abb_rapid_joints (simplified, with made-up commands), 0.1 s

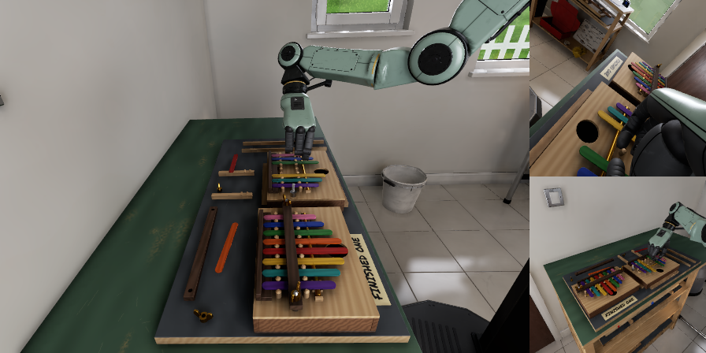R joints 18 26 66 32 -112 -118, 555 -65 90, 0 0 -100, -29 96 0, 7, tips 23 38 129, 24 75 131, 8 52 89, -13 48 79. Torso joints 797. Camera 431 629 434, 28 -82 -50, -95 -30 -3
MoveAbsJ [18.4,26.4,65.8,31.9,-112.2,-118.2], v10, fine, tool0;
g_MoveTo 6.7;
Set_thumb [22.6,37.8,128.5];
Set_index [23.6,74.8,130.6];
Set_middle [8.2,52.4,88.7];
Set_ring [-13.2,48.2,79.5];
Set_torso [796.8];

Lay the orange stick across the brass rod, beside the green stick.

MoveAbsJ [16.4,23.3,75.6,36.7,-111.7,-102.3], v400, fine, tool0;
Set_thumb [22.7,37.9,128.5];
Set_index [23.4,74.7,130.5];
Set_middle [8.2,52.4,89.5];
Set_ring [-13.2,48.2,79.0];
